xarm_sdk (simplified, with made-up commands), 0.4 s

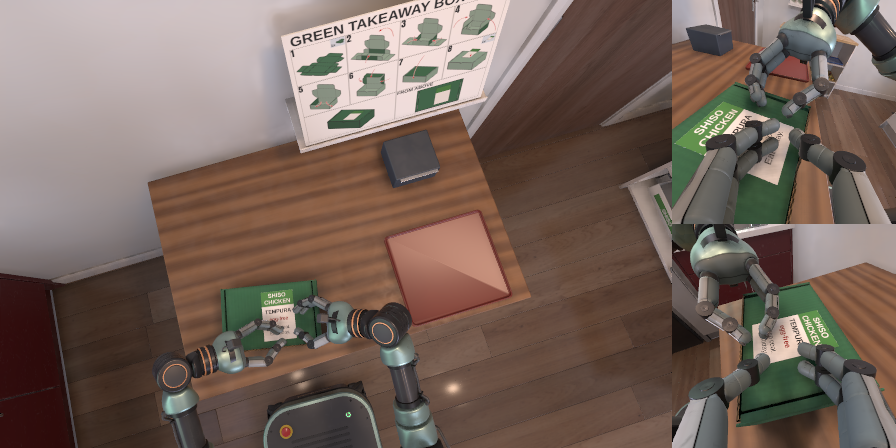R 510 -81 96, 23 78 -58, 95 -31 -4, 30, tips 0 -24 145, 12 23 146, -12 23 147. L 488 -20 96, 6 -89 -45, -98 -13 12, 10, tips 0 14 146, 12 -13 147, -12 -13 147. Base. Camera 494 -162 1147, 20 -5 -98, -25 -97 0
right.set_servo_cartesian([510.1, -80.9, 95.6, -175.9, -54.5, 68.7])
right.set_gripper_position(200)
right.move_thumb(0.0, -24.0, 145.5)
right.move_index(11.5, 22.8, 146.3)
right.move_middle(-11.5, 22.8, 146.9)
left.set_servo_cartesian([488.0, -20.3, 95.9, 164.5, -62.3, -68.9])
left.set_gripper_position(66)
left.move_thumb(0.0, 13.9, 145.8)
left.move_index(11.5, -12.8, 147.0)
left.move_middle(-11.5, -13.2, 146.8)
base.move(0.0, 0.0, 0.0)

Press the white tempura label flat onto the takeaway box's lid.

right.set_servo_cartesian([510.5, -80.4, 89.9, -174.7, -54.1, 67.7])
right.set_gripper_position(225)
right.move_thumb(0.0, -24.0, 145.1)
right.move_index(11.5, 22.5, 146.5)
right.move_middle(-11.5, 29.7, 148.4)
left.set_servo_cartesian([487.9, -20.4, 89.4, 164.2, -62.3, -68.8])
left.set_gripper_position(65)
left.move_thumb(0.0, 13.8, 145.8)
left.move_index(11.5, -12.7, 147.0)
left.move_middle(-11.5, -12.6, 146.8)
base.move(-0.1, 0.1, 0.0)
